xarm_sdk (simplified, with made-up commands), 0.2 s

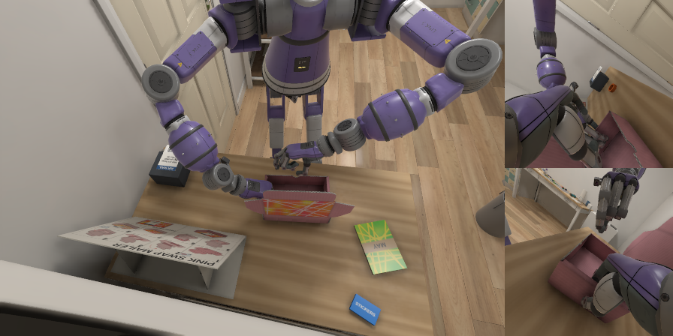R 443 -157 34, 1 14 -99, 5 99 14, 3, tips 15 37 123, 18 55 124, 6 55 122, -12 56 121. L 395 -78 128, 31 -39 -87, 24 91 -33, 35, tips 15 -13 112, 15 -83 118, 6 -43 75, -10 -40 66. Base. Camera 813 -128 828, -53 -8 -84, 1 99 -10
right.set_servo_cartesian([443.0, -156.5, 33.9, 172.2, 0.0, 176.9])
right.set_gripper_position(30)
right.move_thumb(14.9, 36.8, 122.6)
right.move_index(18.1, 55.1, 124.0)
right.move_middle(5.8, 55.1, 121.7)
right.move_ring(-11.8, 55.5, 121.2)
left.set_servo_cartesian([395.3, -77.8, 127.8, -159.4, 22.1, 173.0])
left.set_gripper_position(313)
left.move_thumb(15.5, -12.6, 112.0)
left.move_index(15.3, -82.7, 117.8)
left.move_middle(6.3, -43.2, 74.6)
left.move_ring(-10.3, -39.9, 66.1)
base.move(0.0, 0.0, 0.0)

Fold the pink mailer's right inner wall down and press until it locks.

right.set_servo_cartesian([442.9, -157.6, 30.8, 172.1, 0.0, 176.8])
right.set_gripper_position(0)
right.move_thumb(16.6, 58.2, 114.1)
right.move_index(19.5, 39.2, 117.0)
right.move_middle(5.2, 44.1, 114.6)
right.move_ring(-11.6, 54.3, 120.8)
left.set_servo_cartesian([394.3, -103.4, 126.3, -157.6, 24.5, 173.8])
left.set_gripper_position(229)
left.move_thumb(16.1, -18.3, 106.6)
left.move_index(16.3, -73.7, 107.8)
left.move_middle(6.3, -43.2, 74.5)
left.move_ring(-10.4, -39.7, 66.1)
base.move(0.0, 0.1, 0.0)
